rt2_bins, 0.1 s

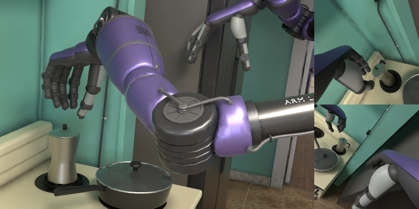R 589 -307 441, 0 -1 -100, 100 0 0, 168, tips 26 -19 216, 37 182 218, 7 183 219, -22 184 213, -49 181 180. L 948 84 299, 18 -5 -98, -84 52 -18, 39, tips 27 -46 218, 37 -111 220, 7 -111 219, -22 -112 213, -48 -128 191. Camera 321 1312 660, 28 -93 -24, -95 -31 9

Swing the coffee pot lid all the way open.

0 128 128 128 128 128 128 0 128 128 128 128 128 128 128 128 128 128 128 128 128 128 128 136 120 122 128 125 122 205 128 132 127 128 130 127 128 128 128 128 128 128 128 133 128
